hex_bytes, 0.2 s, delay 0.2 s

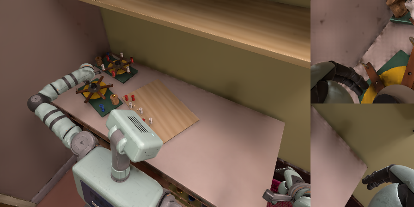R 355 585 128, 0 100 0, 53 0 85, 81, tips 13 -10 103, 18 89 104, 3 90 105. L -463 827 812, -1 100 0, 74 1 -67, 29, tips 6 -25 102, 20 -66 105, 5 -67 106. Base. Camera 919, -2 79 61, 100 3 0

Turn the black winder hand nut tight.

7F38068078038088000008008008008008008008008008008078097FC8087FC8009D37FC84C80180081D8008008248008027FB7FE
